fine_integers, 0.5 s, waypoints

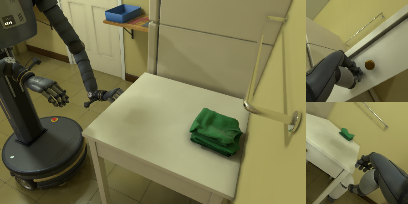R 470 -184 883, 44 1 -90, 90 3 44, 52, tips 15 14 125, 21 80 125, 4 80 125, -13 80 122, -28 83 110. L 616 90 720, 93 -7 -37, -37 3 -93, 0, tips 12 -37 123, 22 -45 124, 4 -48 124, -12 -51 122, -27 -53 110. Base. Camera 1050 -683 1422, -27 74 -61, 93 36 4
47007,-18446,88313,19407,19973,4639,5150,1521,1358,12463,2123,8027,12518,381,7989,12500,-1264,8028,12196,-2785,8267,10957,61609,9025,71955,-14329,15532,-10530,0,1240,-3734,12275,2174,-4544,12395,402,-4842,12404,-1227,-5090,12171,-2707,-5304,10959,0,0,0

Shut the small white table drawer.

47093,-18536,88173,19519,20048,4605,5141,1546,1410,12464,2116,7968,12521,386,7915,12499,-1261,8048,12198,-2800,8281,10956,59068,9222,72136,-14338,15527,-10524,1518,1301,-3131,12365,2353,-6257,12670,399,-5840,12484,-1227,-5973,12165,-2742,-6038,10955,-5,1,6
